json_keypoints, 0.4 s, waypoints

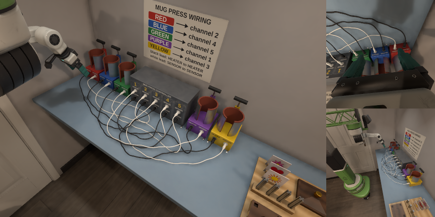R 708 356 182, 42 0 -91, 0 100 0, 94. Base. Camera 228 -443 736, 63 36 -69, 55 -83 8
{"arm": {"points": [656.9, 355.9, 290.9, 707.7, 299.0, 182.2, 707.8, 413.0, 182.3]}, "base": [0.0, 0.0, 0.000]}

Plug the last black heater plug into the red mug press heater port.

{"done": true}
